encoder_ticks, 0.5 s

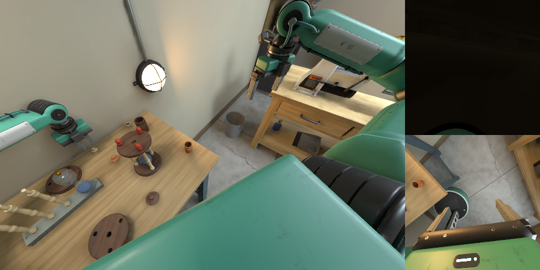R joints 149 83 -127 122 -73 104 -141, 409 -436 280, 0 0 -100, 0 -100 0, 110. L joints 88 41 -99 85 86 -78 69, 679 268 55, 7 3 -100, 41 -91 0, 30. Torso joints 601. Base. Camera 123 -36 566, 56 -29 -78, -46 -89 0
3740,2988,602,3433,1218,3237,443,110,3052,2520,926,3013,3022,1159,2828,30,601,0,0,2048

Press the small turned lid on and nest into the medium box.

3740,2988,602,3433,1218,3237,443,110,3042,2519,925,3012,3015,1167,2830,30,601,0,0,2048
